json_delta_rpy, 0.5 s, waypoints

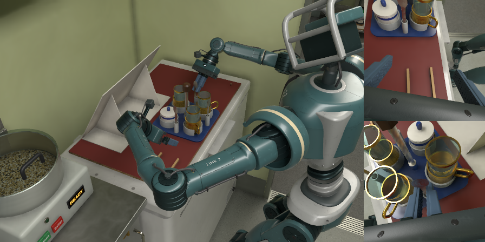R 595 -48 112, -5 66 -75, 100 7 0, 9. L 438 291 149, 7 -69 -72, -100 -8 -1, 110. Base. Camera -311 915 1007, 56 -54 -63, -70 -72 -1

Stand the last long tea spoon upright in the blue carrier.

{"right": {"position": {"x": -0.2, "y": -4.4, "z": -0.4}, "rotation": {"roll": 2.6, "pitch": 0.1, "yaw": 0.0}, "grip": 0.00}, "left": {"position": {"x": 0.1, "y": -0.7, "z": 0.2}, "rotation": {"roll": 0.1, "pitch": 0.0, "yaw": 0.1}}}
